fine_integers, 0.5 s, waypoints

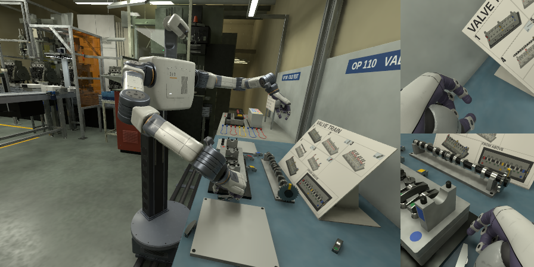R 623 -157 900, -41 29 -87, 58 82 0, 45, tips 15 6 124, 15 88 126, 7 44 74, -10 40 66, -21 39 59. L 545 420 1103, 0 0 -100, -95 -30 0, 0, tips 16 -48 121, 21 -80 125, 6 -43 74, -10 -40 66, -22 -39 59. Base. Camera 939 -646 1270, -67 69 -28, 71 71 7
62294,-15715,89958,-8006,-25089,-2109,4528,1492,562,12427,1471,8823,12581,664,4357,7397,-969,4040,6563,-2139,3931,5921,54484,42012,110279,25283,-18617,17,0,1641,-4768,12105,2104,-8048,12510,601,-4322,7449,-991,-4001,6566,-2156,-3872,5910,0,0,0

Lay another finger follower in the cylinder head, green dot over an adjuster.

62281,-15753,88261,-7823,-24608,-2398,4537,1491,596,12447,1538,8836,12576,662,4356,7369,-970,4036,6517,-2120,3932,5924,54501,41982,110282,25283,-18617,17,0,1649,-4752,12111,2101,-8054,12507,599,-4323,7458,-993,-4002,6578,-2135,-3874,5914,-8,12,-2
